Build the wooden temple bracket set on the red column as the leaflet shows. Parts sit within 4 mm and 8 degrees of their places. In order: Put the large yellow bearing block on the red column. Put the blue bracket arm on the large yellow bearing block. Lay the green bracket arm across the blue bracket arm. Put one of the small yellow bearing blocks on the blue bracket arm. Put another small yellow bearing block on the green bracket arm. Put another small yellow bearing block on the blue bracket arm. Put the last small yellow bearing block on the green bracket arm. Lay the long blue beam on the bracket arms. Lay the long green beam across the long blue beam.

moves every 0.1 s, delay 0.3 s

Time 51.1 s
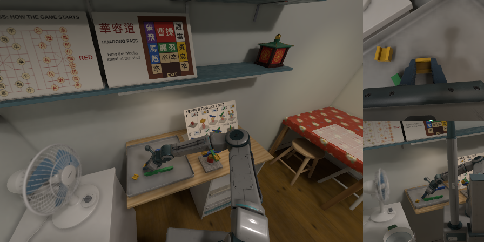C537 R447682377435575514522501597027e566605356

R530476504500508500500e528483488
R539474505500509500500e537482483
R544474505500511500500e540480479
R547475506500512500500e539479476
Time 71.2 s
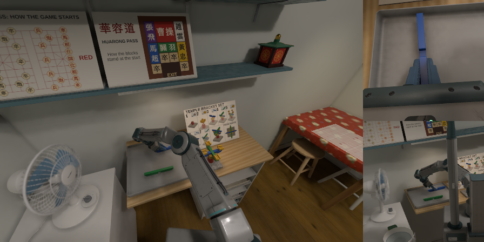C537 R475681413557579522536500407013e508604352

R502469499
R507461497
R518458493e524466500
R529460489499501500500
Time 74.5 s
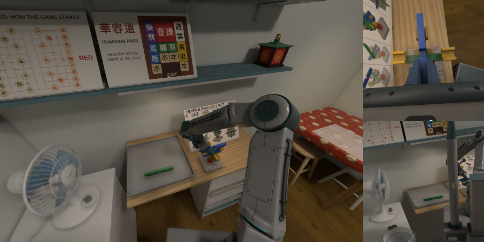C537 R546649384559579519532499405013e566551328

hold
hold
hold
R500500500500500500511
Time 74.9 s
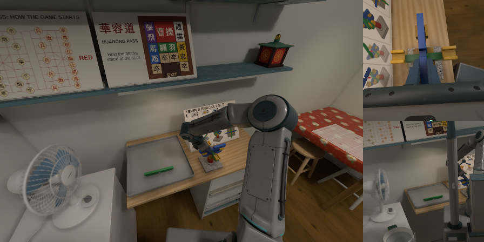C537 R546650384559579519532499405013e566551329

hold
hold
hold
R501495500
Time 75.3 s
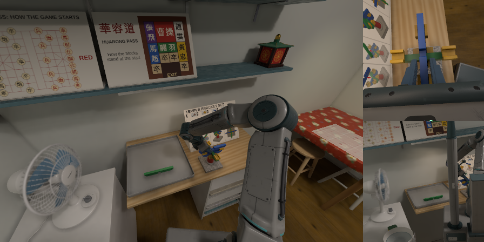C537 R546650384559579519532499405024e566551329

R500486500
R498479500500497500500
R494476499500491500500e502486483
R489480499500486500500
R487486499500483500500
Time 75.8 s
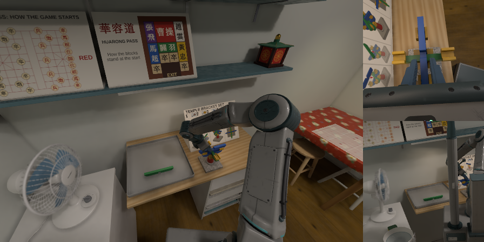C537 R546648384559579519532499405024e566550327

R489492499500485500500
R495497499500492500500e492489488
Re485489491
R497500500500497500510e485490491
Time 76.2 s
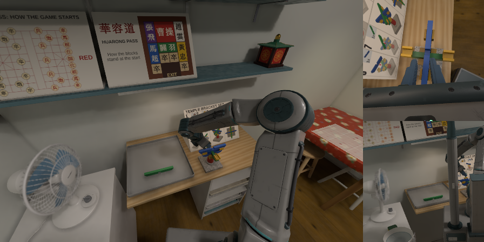C537 R542640384555579529549499413024e566544321

R492498499500491500500
R489497498500484500500
R486497498500481500500
R485498498500481500500
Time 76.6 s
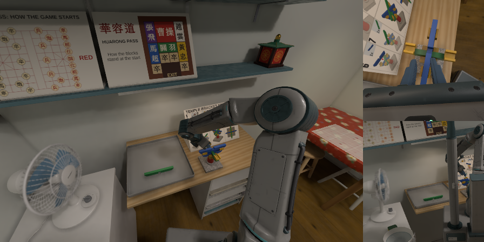C537 R540639383552579534556499417026e562540316

R485499498500481501500
R486500498501480501500
R486501498501480500500
R485501498500480500500e505496491
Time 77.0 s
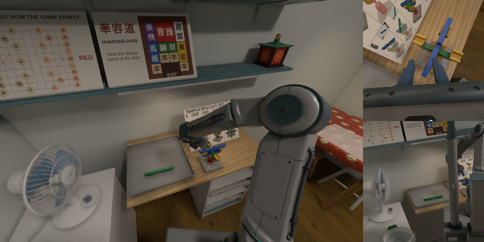C537 R534638382541579547577499436034e561536311

R485501498500481500500e506497491
R486502498500481500500
R485502498500480500500
R485502498500480501500
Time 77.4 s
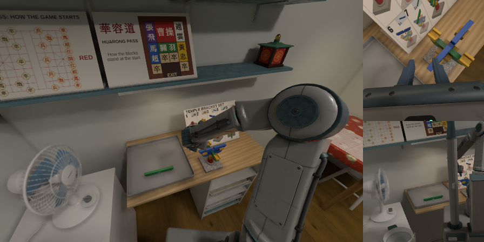C537 R528639382525579557592499461034e562534306

R485503498501481501500
R485503497501481500500
R485503497500480500500e510502499
R486503497500480500500
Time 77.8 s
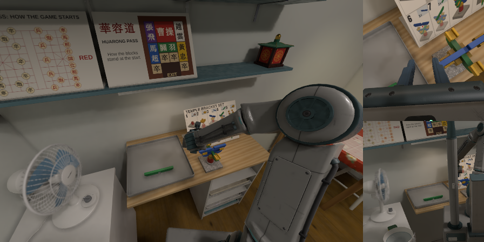C537 R522640381508579561599499488034e564533302

R487504498500481501500
R485504498500481501500
R485504497500481500500
R485504497500480500500
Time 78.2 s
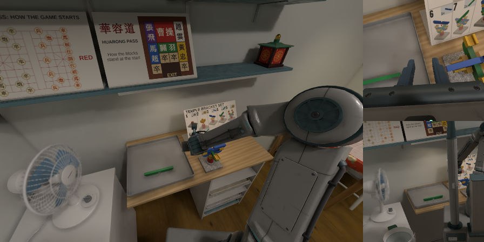C537 R515641380490578561599499517034e567533302

R486504497500480501500
R486504497500481501500
R486505497500481501500e507507508
R485505497501480500500
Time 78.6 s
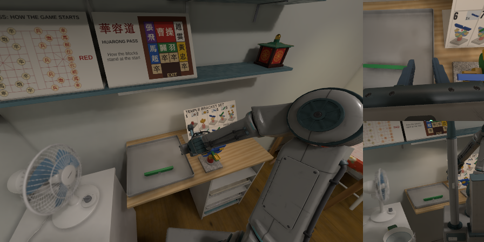C537 R509643378473578556590500544034e571535303

R486505497501481500500
R485505496500481500500
R485505496500480500500
R486505497500480501500
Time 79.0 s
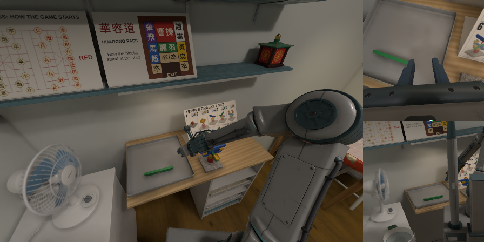C537 R503645377458578547574500567034e573537306

R487505496500481501500
R486506496500481500500
R485506496500481500500
R486506496500480500500
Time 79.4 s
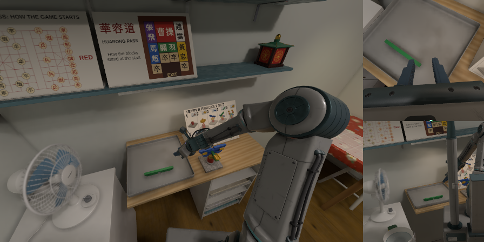C537 R497647376446577533552501585034e566537309

R487505497500480500500
R486506497500481500500
R486506496499481500500
R487506496499481501500
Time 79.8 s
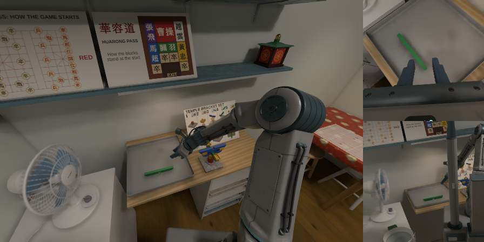C537 R492649374439577518530500595034e562539315

R487506496500481501500
R487506497500481500500e484510516
R488506497500483500500e478508513
R489505497500486500500e480506510
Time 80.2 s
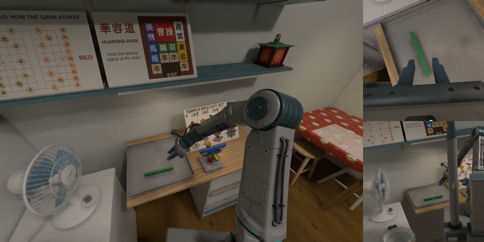C537 R486651373436577500502501600034e559544322

R493503497500490500500e486505507
R496501499500493500500e491503504
Re495502502
R499500500
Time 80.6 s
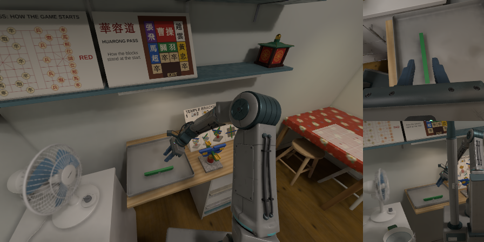C537 R480654371438577483475501597034e552548328

hold
hold
R494506498
R487512496
R480520494
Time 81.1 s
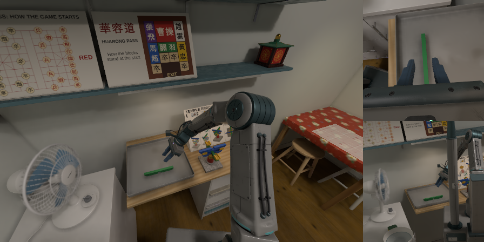C537 R480654371439577481471501596034e549548329

R476525493
R473530492e483518517
R472533493e479519517
R476532494e482520517
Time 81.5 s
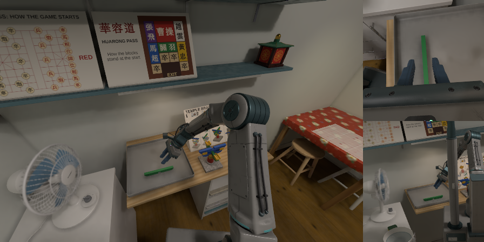C537 R476657370439577481471501596034e547551332

R482530495e488520516
R490523497e494518512
R494518498e498514509
R498511499e500509506
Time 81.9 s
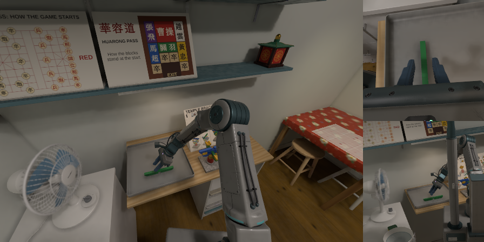C537 R464672367439577480471502596034e540559339

R500506500e500504503
Re500502501
hold
R500500500500500500474
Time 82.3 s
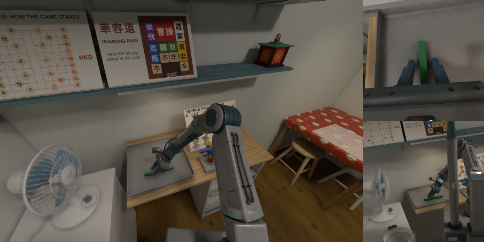C537 R460680366439577480471501596034e538565344

hold
hold
hold
hold
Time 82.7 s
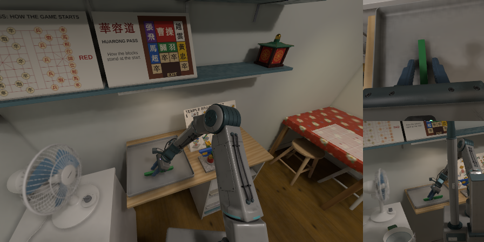C537 R461681366439577481471501596025e538566344

R500500500500500500495
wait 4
R504492501500502500500
R508483503500505500500
R517474506500509500500
R525469508500512500500
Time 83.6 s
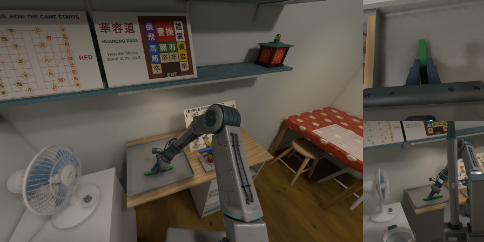C537 R461681366439577481471501596013e538566344

R532467511500516500500
R535467512500518500500
R536469512500519500500
R537471512500519500500
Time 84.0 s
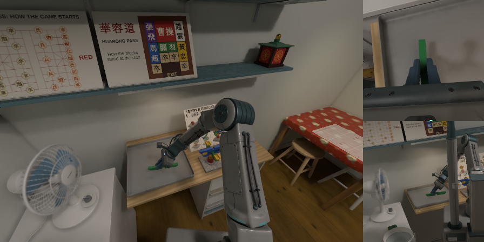C537 R469669369437577490486501599013e544557338

R537472512500519500500
R537473512500518500500
R537475513500518500500
R537477513500519500500
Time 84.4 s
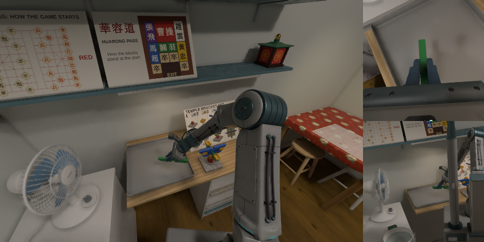C537 R484657374437577508514501599013e552545325

R537478512500519500500
R537478512500519499500
R537479513500519499500
R537481513500519500500
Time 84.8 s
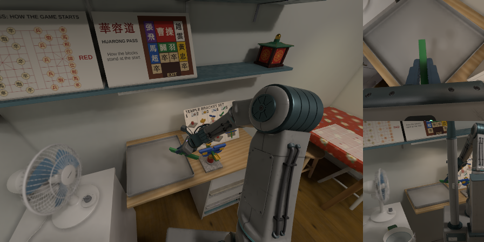C537 R500647379441577525540501592013e556536312

R538483512500519500500
R538484512500519500500
R537486512500519499500
R537488512500519499500
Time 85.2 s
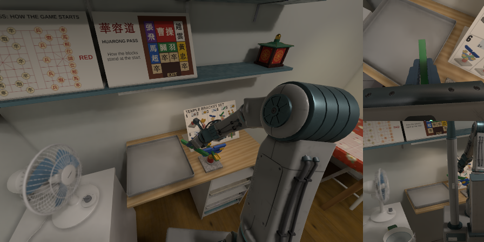C537 R515638384450577540564501577013e555531301

R537492512500519499500
R538496512501519500500
R536504512501518500500
R532512510500516500500
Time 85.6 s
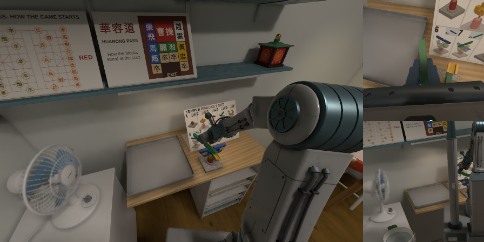C537 R531633389464577552582501557013e554528295

R522519508500512499500
R513522504500507499500e522508514
R506518501
R503511500
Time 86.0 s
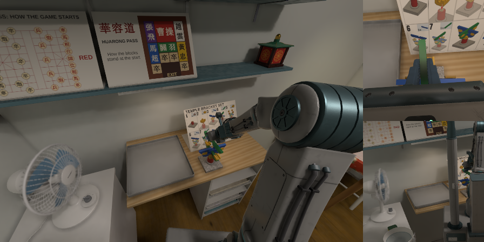C537 R545635394478577560594500535013e556529295

R499505499500500500500
hold
R500500500
hold
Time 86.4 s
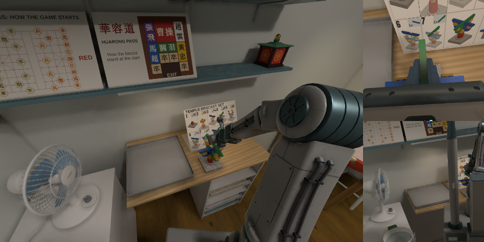C537 R547642394481577560595500531013e562532300

hold
hold
R499501500
R499503501
R498505502
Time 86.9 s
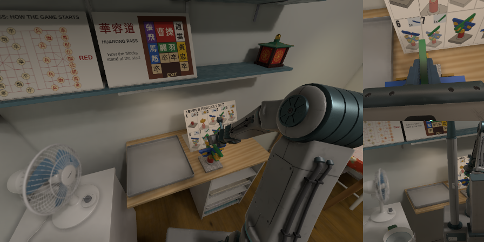C537 R548642394481577560595500531013e563532300

R499505502e503503505
R499506501501499501500e502503505
R500506500
R500506500500500500500
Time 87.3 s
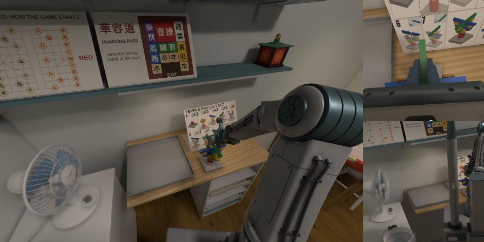C537 R547643395481577560595500531013e563532301

R500505500
R500505500
R500506500
R500506500
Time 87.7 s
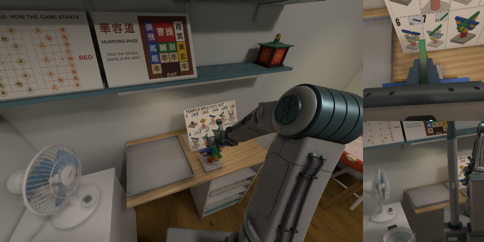C537 R547646395480577561595500532013e563533303

R500506500
R500506500
R500505500
hold
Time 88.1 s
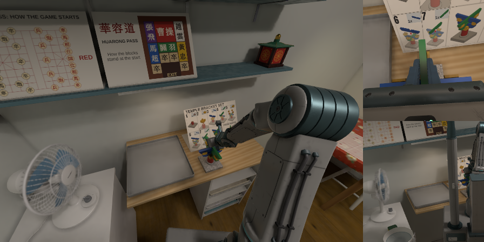C537 R547648395480577560595500531013e562534306

hold
hold
R500500500500500500511
hold
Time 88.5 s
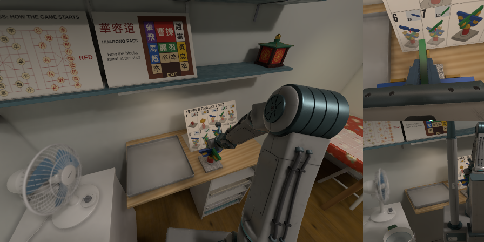C537 R547650395480577560595500531013e561534307

hold
hold
R500499500
R500493499
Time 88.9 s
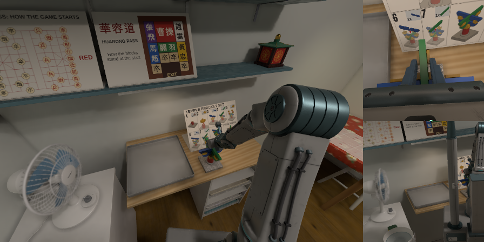C537 R547650395480577560595500531024e561534307

R501485497
R503477493
R504472489500500500536e503488471
R506468483e487484466
R507467476
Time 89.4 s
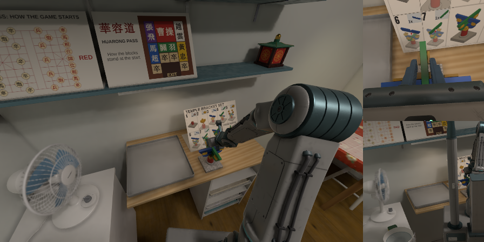C537 R547647395480577561595500531024e562533304

R508469473
R508474474
R507481480
R505488486
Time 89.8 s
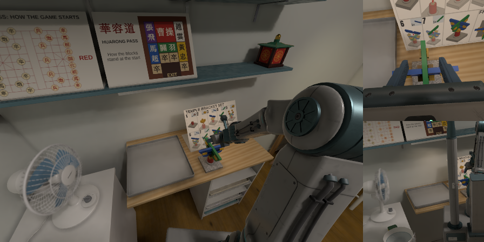C537 R550633386480577561595500531060e558527290

R503494492
hold
hold
hold
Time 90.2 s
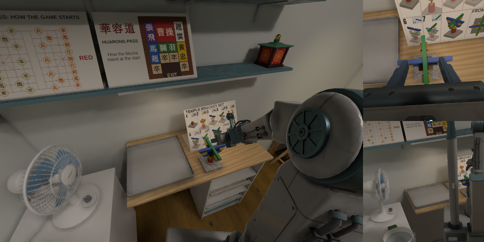C537 R552625379480577561595500531060e549524278

hold
hold
hold
hold
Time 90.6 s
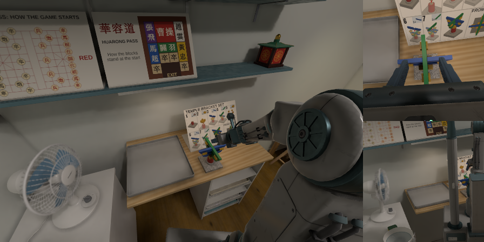C537 R552625378480577561595500531060e549524277

hold
hold
hold
hold
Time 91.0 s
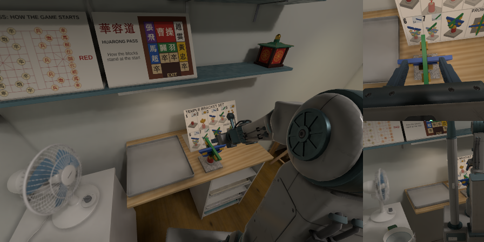C537 R552625378480577561595500531060e549524277

done
